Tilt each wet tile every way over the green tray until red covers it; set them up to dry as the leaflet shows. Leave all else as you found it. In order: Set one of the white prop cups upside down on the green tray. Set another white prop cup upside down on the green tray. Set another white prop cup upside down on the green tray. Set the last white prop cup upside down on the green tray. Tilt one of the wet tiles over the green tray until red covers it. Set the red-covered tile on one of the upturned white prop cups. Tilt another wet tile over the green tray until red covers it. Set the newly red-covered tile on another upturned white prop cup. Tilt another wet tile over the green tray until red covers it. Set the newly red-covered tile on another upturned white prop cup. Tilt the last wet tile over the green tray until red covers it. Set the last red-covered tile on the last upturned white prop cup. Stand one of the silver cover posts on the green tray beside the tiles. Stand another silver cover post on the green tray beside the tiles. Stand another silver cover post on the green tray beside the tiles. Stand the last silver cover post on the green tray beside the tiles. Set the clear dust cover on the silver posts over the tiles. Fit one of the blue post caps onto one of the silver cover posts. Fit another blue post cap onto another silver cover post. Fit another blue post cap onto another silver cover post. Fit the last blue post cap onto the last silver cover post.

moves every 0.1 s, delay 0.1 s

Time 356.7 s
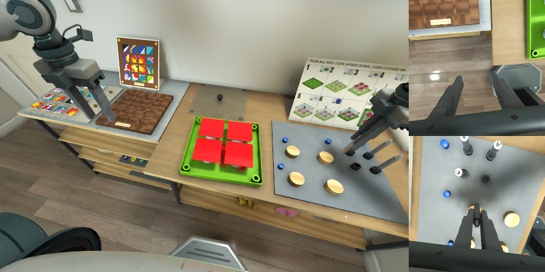C550 R630612337500600500481500402015e658558258 L418586341500600500598500481060e347524295

R424496529
R424496529e468499558
R425495530e463498559
R425495530
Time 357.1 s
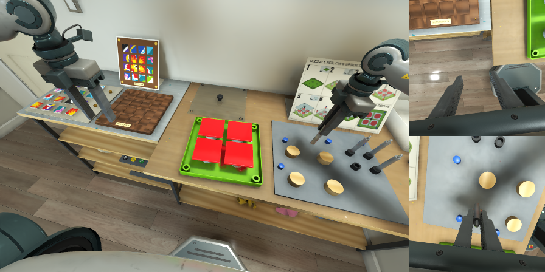C550 R604611348500600500481500402015e649559277 L418586341500600500598500481060e347524295

R425496529e456497555
R425496529501500500500e452487554
R426495529e449486552
R426495530e445490549 Le501502501
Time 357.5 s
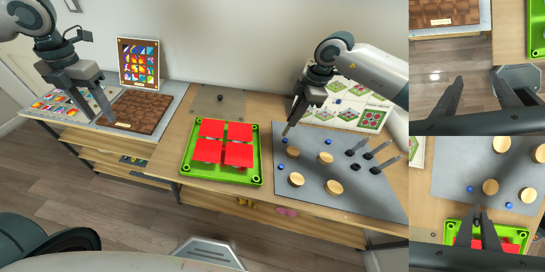C550 R579610359500600499481499402015e635558297 L418587341500600500598500481060e347524294

R426495530e440495547
R425494530e436494544
R425496529
R426496529
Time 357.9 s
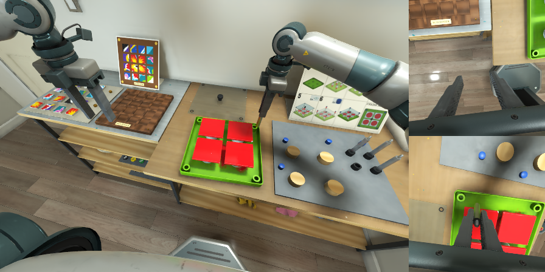C550 R553608370500600499481500402015e615554314 L418586341500600500598500481060e347524294

R426496529
R426496529
R426496529
R426495529
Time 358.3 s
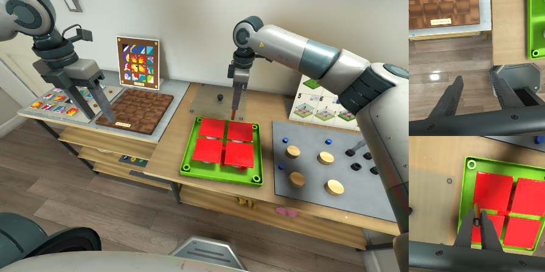C550 R527607381500600499481499402015e591552325 L418586341500600500598500481060e347524294

R429496529
R434498527
R449504521
R466510514
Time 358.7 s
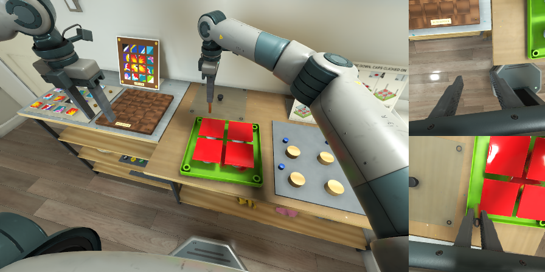C550 R502606391500600499481499402015e561549331 L418586341500600500598500481060e348524294

R484509507
hold
hold
hold
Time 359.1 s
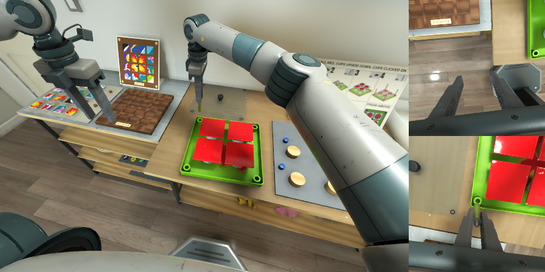C550 R493609395500600500481500402015e549549331 L419586341500600500598500481060e348524294

hold
hold
hold
R502499498
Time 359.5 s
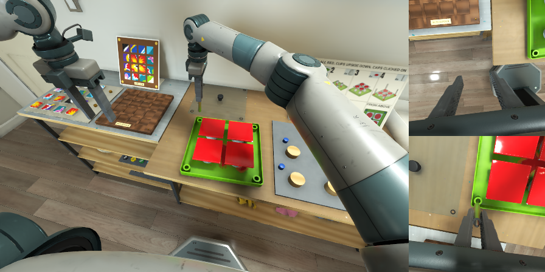C550 R493609395500600500481500402015e549549331 L419586341500600500598500481060e348524294

hold
hold
hold
R501509496
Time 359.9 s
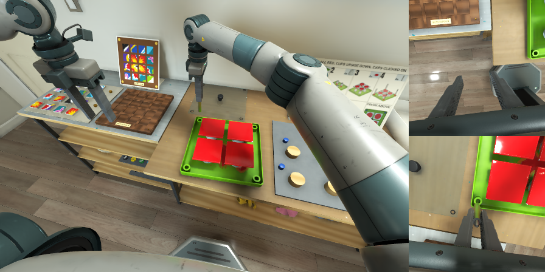C550 R493609395500600500481500402015e550549331 L419586341500600500598500481060e348524294

R501519495
R501529495
R501532496
R500527497
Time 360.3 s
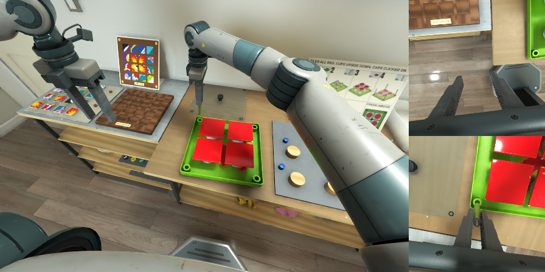C550 R494615394500600500481500402015e551553331 L419586341500600500598500481060e348524294

R500519498
R501513498
R501510498
hold
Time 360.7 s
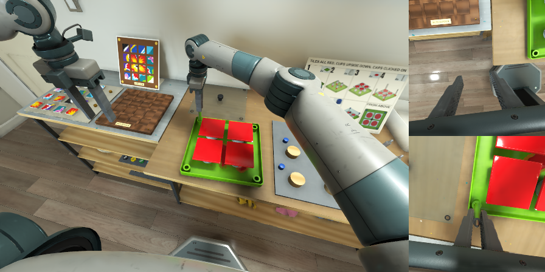C550 R493623394500600500481500402015e551557331 L419586341500600500598500481060e348524294

R501503498
hold
hold
hold
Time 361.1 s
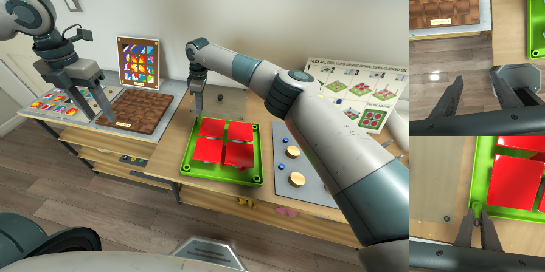C550 R493625394500600501481501402015e551559331 L419586341500600500598500481060e348524294

R501507498
R501513498
R501513498
R501507498499501500515
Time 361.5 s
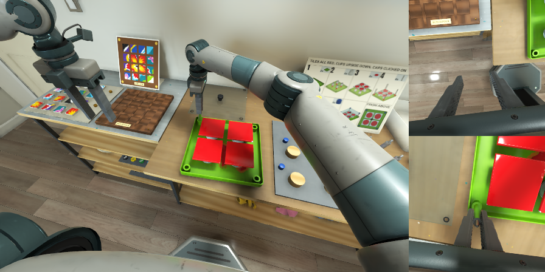C550 R493627394500600501481501402015e551560331 L419586341500600500598500481060e348524294

hold
hold
R501499499
R501497499
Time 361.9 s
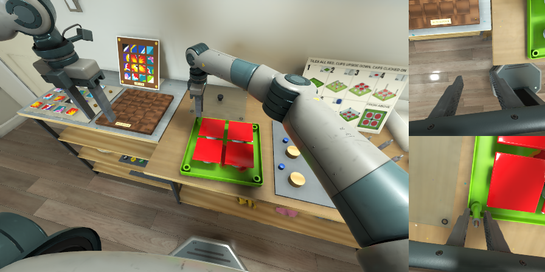C550 R493629394500600500480500402030e551561330 L419586341500600500598500481060e348524294

R501486499
R501473498
R502457498
R507448496
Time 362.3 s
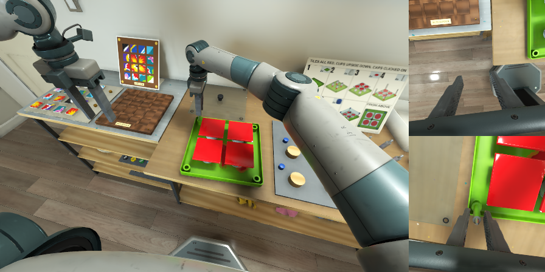C550 R493626394500600500480500402030e551559330 L419586341500600500598500481060e348524294

R527454491
R550467484
R570483479
R578492476e581506491
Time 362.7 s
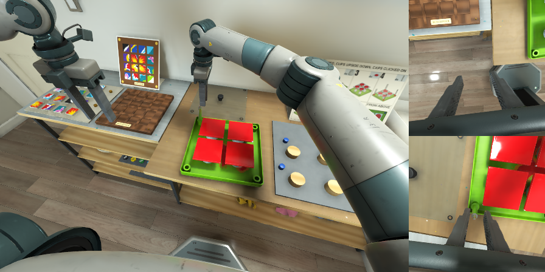C550 R501610392500600500480501402030e561551331 L419586341500600500598500481060e348524294

R579497475
R579499474
R579500474
R579500474
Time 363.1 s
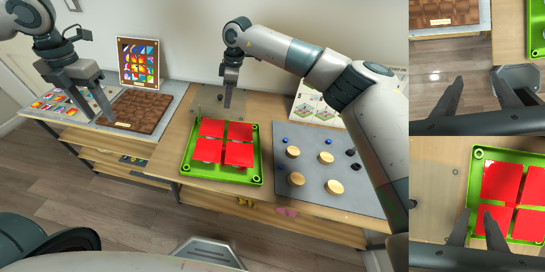C550 R526608384500600501480501402030e589552326 L418586341500600500598500481060e347524294

R580499475
R580499475
R579499475
R578499475
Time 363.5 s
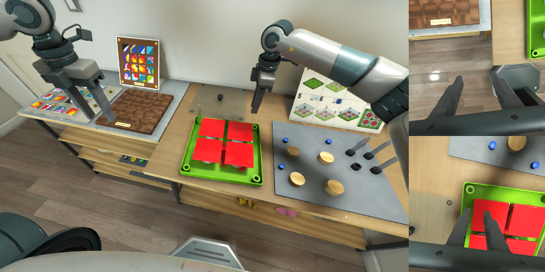C550 R553608375500600501480501402030e613553315 L418586341500600500598500481060e347524294

R578499475
R578499475
R578499475
R578498476
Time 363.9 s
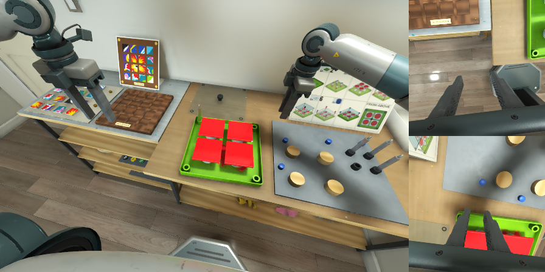C550 R580608367500600500480500402030e632554300 L418586341500600500598500481060e347524294

R578498476
R578499476
R578499475
R578499475
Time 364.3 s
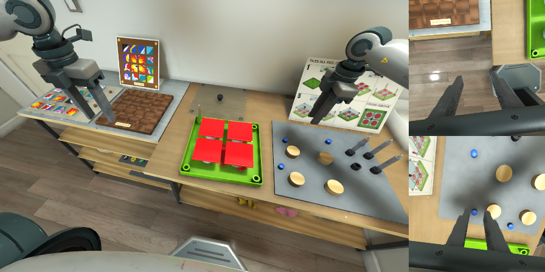C550 R607608359500600500480500402030e645555284 L418586341500600500598500481060e347524294

R578498475
R577499476
R575499477e516495466
R570501478
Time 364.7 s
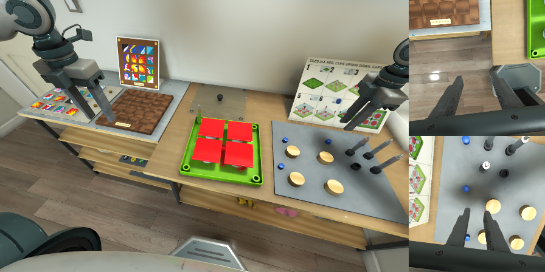C550 R634608350500600500480500402030e654554269 L418586341500600500598500481060e347524294

R555506482
R537511487
R519510493
hold
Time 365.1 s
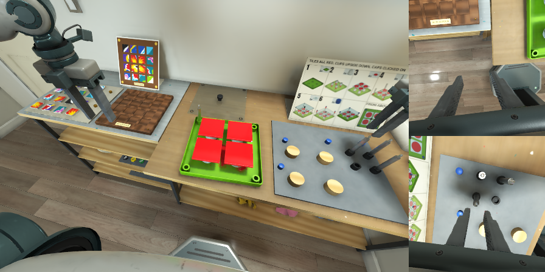C550 R654610344499600500480500402030e657554260 L418586341500600500598500481060e347524295

R501501499
hold
hold
hold
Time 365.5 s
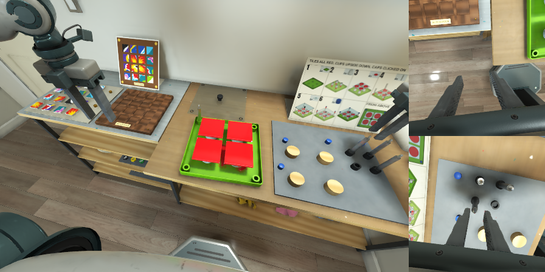C550 R656612343500600500480500402030e658554259 L418586341500600500598500481060e347524295

hold
R498499500
hold
hold
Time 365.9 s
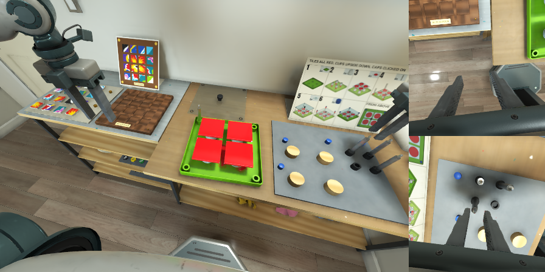C550 R656612343500600500480500402030e658554259 L418586341500600500598500481060e347524295

hold
hold
R500510502500499500500
R501522503
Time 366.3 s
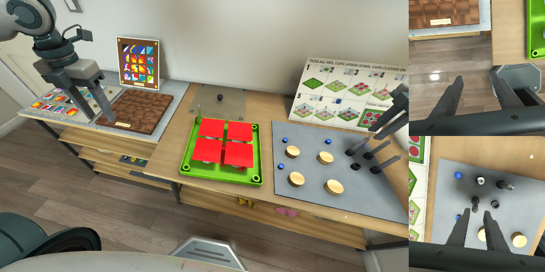C550 R656612343500600500480500402030e658554259 L418586341500600500598500481060e347524295

R501534503501499500500
R501538501
R500532500
R500523499
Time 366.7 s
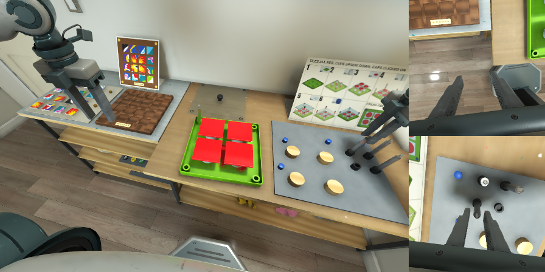C550 R656621345500600500481500402030e657558259 L418586341500600500598500481060e347524295

R500513499500500500500
hold
hold
R499499499
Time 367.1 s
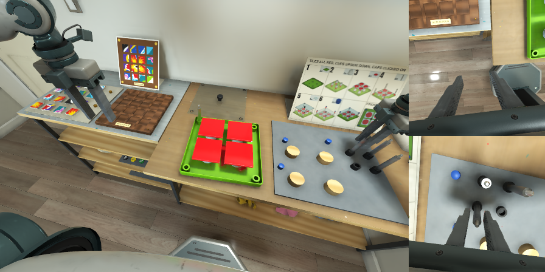C550 R656628345500600500481500402030e657560259 L418586341500600500598500481060e347524295

hold
hold
R500499499500500500477
hold
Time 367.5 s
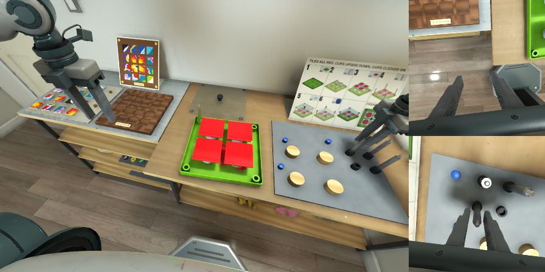C550 R656628345500600500481500402030e657560259 L418586341500600500598500481060e347524295

hold
hold
R499494499
R499484499
